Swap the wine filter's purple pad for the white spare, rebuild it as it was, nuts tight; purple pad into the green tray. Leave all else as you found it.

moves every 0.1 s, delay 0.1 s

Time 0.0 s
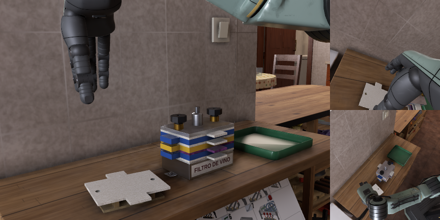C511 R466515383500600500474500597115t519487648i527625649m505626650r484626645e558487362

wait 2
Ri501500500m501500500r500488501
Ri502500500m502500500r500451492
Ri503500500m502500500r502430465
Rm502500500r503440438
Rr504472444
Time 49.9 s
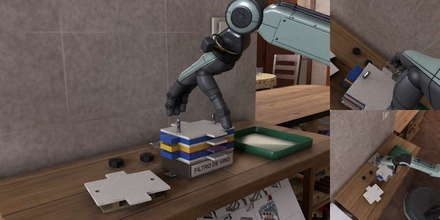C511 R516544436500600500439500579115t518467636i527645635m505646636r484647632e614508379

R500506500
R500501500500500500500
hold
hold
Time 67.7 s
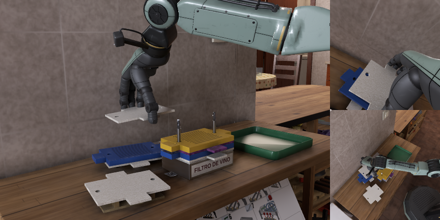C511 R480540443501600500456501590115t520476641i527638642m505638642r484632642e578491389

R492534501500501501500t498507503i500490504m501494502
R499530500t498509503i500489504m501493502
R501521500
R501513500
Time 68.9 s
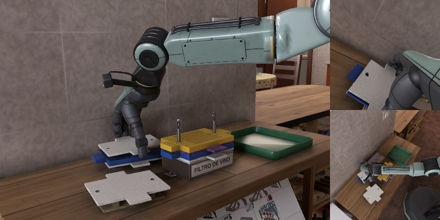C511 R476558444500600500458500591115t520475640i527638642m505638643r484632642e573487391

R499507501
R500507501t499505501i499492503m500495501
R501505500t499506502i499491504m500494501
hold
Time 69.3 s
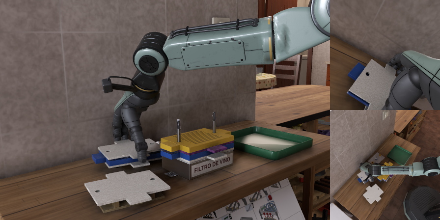C511 R476561444501600500458500591115t520475640i527638641m505638643r484632642e572486391

Rt498507502i500489504
Ri500490504
Rt498506502
R500501500t499503501i500495502m500497501
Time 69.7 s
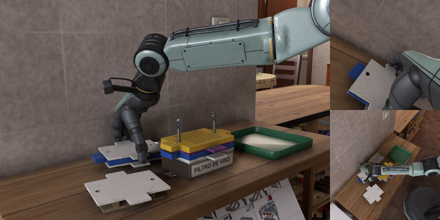C511 R476561444500600500458500591115t520475640i527638642m505638643r484632642e572486391

R500501500500501500500t501500500i500499500m500499500
Rt501499500i500501500m500501500r500501500
R500500500500500500500t499499499i500500499m500501499r500501499
Rt501498499i500500499r500502499
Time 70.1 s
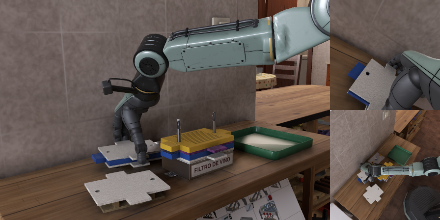C511 R476561444500600500459500591115t521474640i527640641m505639642r484633642e572486391

Rt499498499i500501499m500501499r500502498
R501496500t500495497i500505496m500505496r500506496
R500489500t497492495i500507494m500506494r500508494
R500484500t499494496i500505496r500509493
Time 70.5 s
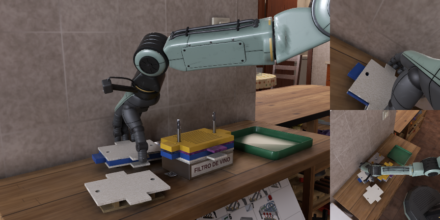C511 R476560444500600500459500591115t520470638i527643638m505642640r484637639e572486391

R500483500t500498499i500502499m500502498r500508494
R500487500
hold
Ri500499500
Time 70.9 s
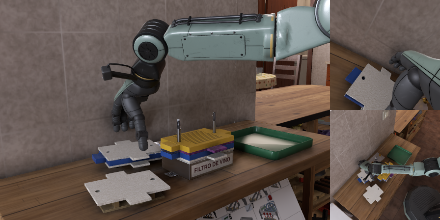C511 R476554444500600500459500591115t519466636i527646636m505646636r484646632e573487390

R500500500
hold
R501495500t500504502i500496504m500497503r500497503
R501486500t500508504i500492506m500493505r500494505
R505477499500499500500t500511506i500489508m500490508r500491507
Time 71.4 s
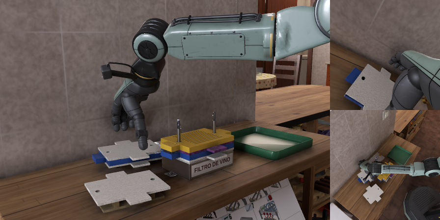C511 R476553444500600500459500591115t519467636i527645636m505645637r484646632e574487390

R513470498500498500500t500509505i500488507m500489507r500489508
R520468497500497500500i500489507m500489507r500489507
R525467496500496500500t500503502i500489506m500489506r500489506
R529469496500495499500t500504503i500493504m500489504r500489504
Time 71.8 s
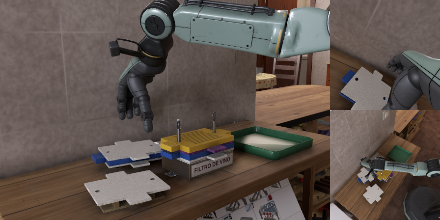C511 R481541443499600500456499590115t519478642i527631646m505632646r484633642e579492389

R534475495499494499500t500506504i500494502m500495502r500496502
R540481494499494499500t500508504i500496501m500496500r500497501
R544496493500493499500r500498500
R546513492500492499500i500503499m500501500
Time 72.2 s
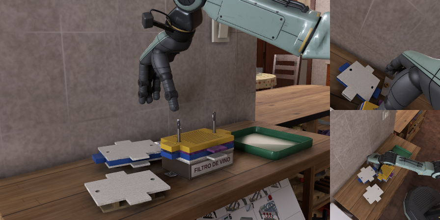C511 R496529440499600500449500586115t519484646i527619651m505623650r484625645e592500386

R542526493499493499500t500506502i500502499m500499500
R534532495499495499500t500501500i500506498m500499500
R522534497500497500500t500502501i500504499m500499500
R510531499500498500500
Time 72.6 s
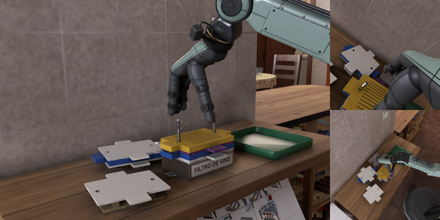C511 R515541436500600500440500580110t519490648i527617651m505621650r484622645e613508380

R503523499
R501515499
R500508500
R500503500
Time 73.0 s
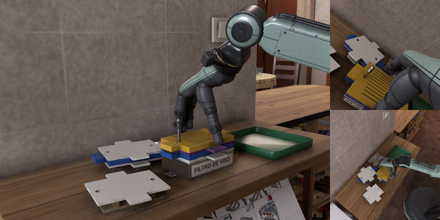C511 R516549436500600500439500579112t519490648i527621650m505622650r484622645e615509379

hold
hold
Ri500501500m500499500r500499500
Rt500503500i500498500m500495500r500495500
Rt500507500i500494500r500495500
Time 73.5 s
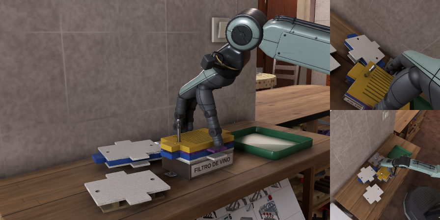C511 R516550436500600500439500579111t519491649i527621650m505621650r484622645e615509379

Rt500505500i500492499m500495500r500495500
Rt500504500m500495500r500494500
Rt500504500i500507499m500495500
Rt500511501i500498501m500498500r500496500
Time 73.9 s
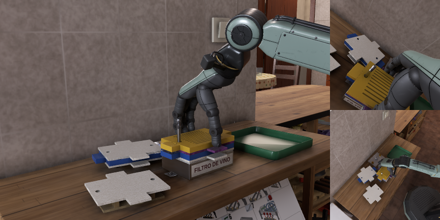C511 R516550436500600500439500579098t520497649i527614650m506615650r484614645e615509379

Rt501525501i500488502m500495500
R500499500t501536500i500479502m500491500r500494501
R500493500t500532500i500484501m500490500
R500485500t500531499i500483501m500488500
